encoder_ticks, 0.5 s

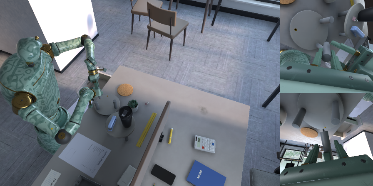R joints 78 35 -65 114 -125 79 134, 494 -11 918, 16 62 -77, -97 -3 -23, 48. L joints 99 36 -85 115 -116 71 65, 491 18 932, 18 -52 -84, 3 -85 53, 25. Torso joints 227. Base. Camera 806 -911 2053, 0 62 -78, 100 -1 -1
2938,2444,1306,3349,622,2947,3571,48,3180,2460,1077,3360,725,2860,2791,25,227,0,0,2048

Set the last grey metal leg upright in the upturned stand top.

2962,2472,1307,3378,637,2956,3510,45,3200,2414,1061,3274,714,3006,3136,0,226,0,0,2048
